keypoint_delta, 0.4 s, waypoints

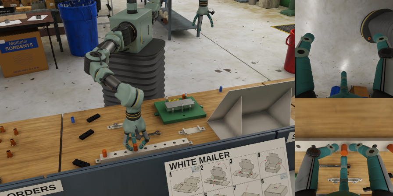R -73 737 833, 0 100 0, -96 0 27, 30, tips 0 -23 147, 20 12 147, -20 11 146. L 393 553 1936, 0 100 0, -35 0 -94, 142, tips 0 82 147, 71 -41 147, -71 -41 147. Base. Camera 788, -2 52 86, 100 3 0

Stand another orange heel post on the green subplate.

R500500500490500502510500497t500505500i495497500m504498500 L500500500500500500500500500 B500500500
